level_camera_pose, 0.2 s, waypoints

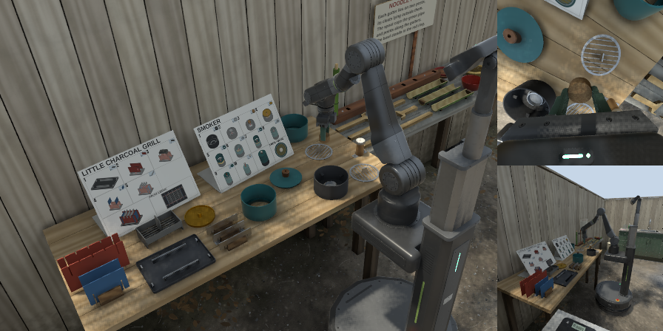R 240 1180 1764, 0 100 0, 40 0 91, 43. Base. Camera 1331, -5 60 80, 100 8 0
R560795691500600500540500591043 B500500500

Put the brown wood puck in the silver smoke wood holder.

R560797677500600500540500592033
